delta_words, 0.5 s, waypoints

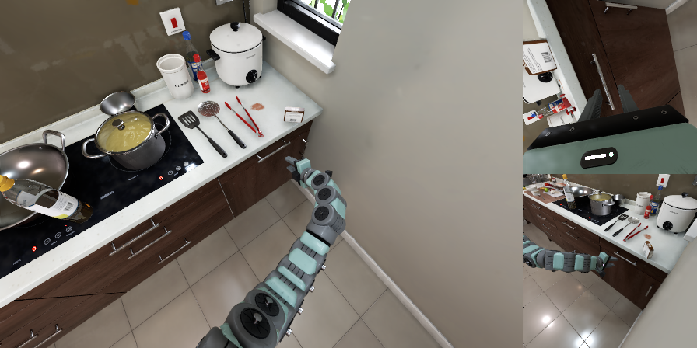R 126 772 470, -37 58 72, 26 81 -52, 36. Base. Camera 1578, 0 88 47, 100 0 0

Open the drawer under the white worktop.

R left 1 tipaway 0 B573421574
